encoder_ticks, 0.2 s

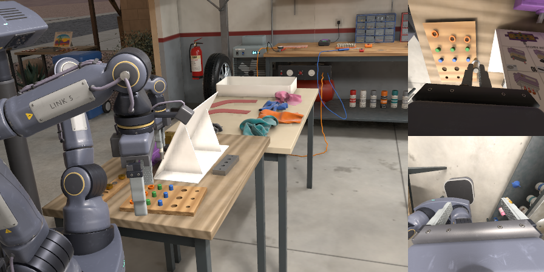R joints 18 -6 23 78 -18 109 0, 320 -306 378, 0 0 -100, 0 -100 0, 110. L joints -15 -7 -51 99 -22 74 126, 276 486 184, 0 0 -100, 38 92 0, 13. Torso joints 509. Base. Camera 432 -1011 723, 0 94 -33, 100 -3 -6
2249,1979,2313,2932,1838,3289,2044,110,1873,1972,1469,3172,1797,2895,3478,13,509,0,0,2048

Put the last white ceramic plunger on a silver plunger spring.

2249,1979,2313,2932,1838,3288,2044,110,1926,2036,1377,3064,1880,2917,3309,0,509,0,0,2048
